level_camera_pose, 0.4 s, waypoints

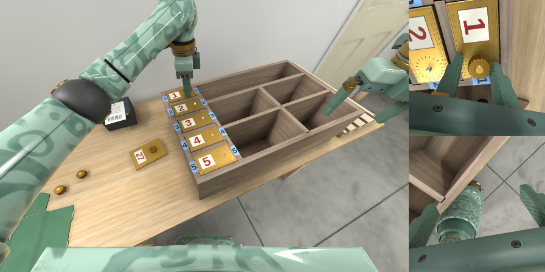R 373 262 255, -1 100 0, 98 1 -21, 110. L -57 316 426, 0 100 -1, -5 1 100, 37. Base. Head 0 54. Camera 500, 0 81 58, 100 0 0
R593566314499600500598501479110 L486579356500600499495501600037 B500500500 E500500

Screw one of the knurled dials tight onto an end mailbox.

L485579357501600499421501562037
